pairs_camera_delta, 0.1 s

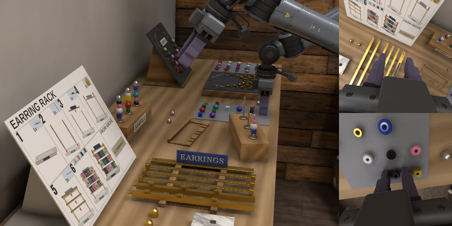R 330 -10 1796, -1 93 36, 21 -35 91, 26. L 37 -135 1251, -58 77 27, -5 -37 93, 40. Base. Camera 655, 1 -93 -36

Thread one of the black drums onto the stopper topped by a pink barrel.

R: position x=+0 y=+0 z=+0 grip=-16 | L: position x=+0 y=+0 z=+0 | base forward=+0 left=+0 turn_left=+0.0
